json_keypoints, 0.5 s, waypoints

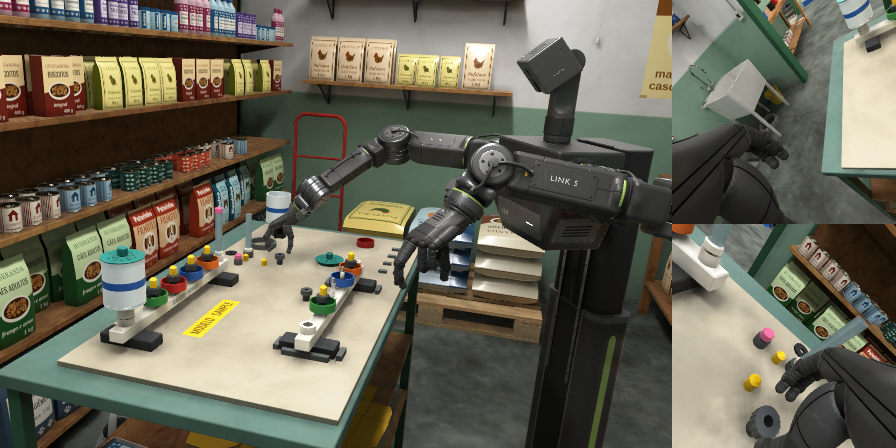R 653 -357 59, 0 0 -100, 85 -52 0, 44, tips 13 11 105, 20 67 106, 5 68 106, -9 34 56, -18 33 50. L 529 409 265, 0 0 -100, -98 -21 0, 69, tips 13 2 105, 20 -80 105, 5 -80 105, -8 -33 55, -18 -33 50. Base. Camera 874 1226 598, -23 -93 -28, -97 22 5
{"right": {"points": [653.0, -356.8, 178.9, 625.9, -340.0, 58.8, 680.7, -373.6, 58.9], "thumb": [13.0, 10.8, 104.9], "index": [19.6, 67.3, 105.7], "middle": [5.1, 68.0, 105.7], "ring": [-8.6, 33.8, 55.5], "little": [-18.2, 33.4, 49.5]}, "left": {"points": [528.6, 409.1, 384.9, 485.3, 399.6, 264.7, 572.6, 418.0, 265.0], "thumb": [13.1, 1.8, 104.5], "index": [20.1, -80.1, 105.2], "middle": [5.1, -79.8, 105.3], "ring": [-8.0, -33.4, 55.5], "little": [-17.7, -32.6, 49.9]}, "base": [0.0, 0.0, 0.000]}

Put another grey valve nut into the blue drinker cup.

{"right": {"points": [653.8, -356.6, 160.9, 625.8, -339.9, 41.0, 680.8, -373.7, 40.8], "thumb": [13.0, 10.9, 104.9], "ring": [-8.6, 34.0, 55.1], "little": [-18.3, 33.4, 49.2]}, "left": {"points": [529.1, 409.1, 384.3, 485.9, 399.7, 264.2, 573.0, 418.1, 264.4], "thumb": [13.1, 1.1, 104.5], "index": [20.0, -79.6, 105.1], "ring": [-8.1, -34.1, 54.8], "little": [-17.5, -32.6, 50.0]}, "base": [0.1, -0.1, 0.000]}
